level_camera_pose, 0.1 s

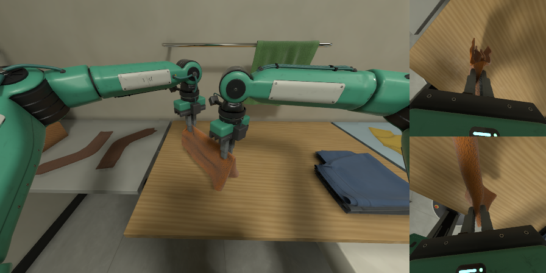R 69 288 325, 0 100 -1, 78 1 62, 12. L -54 287 478, 0 100 -1, 78 1 63, 9. Base. Head 0 34. Camera 1270, 0 57 82, 100 0 0
R517572331500600499578501562012 L487572370500600499578501563009 B500500500 E500500

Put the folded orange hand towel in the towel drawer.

R520570334500600500569500573010 L484570367500600499568501573007
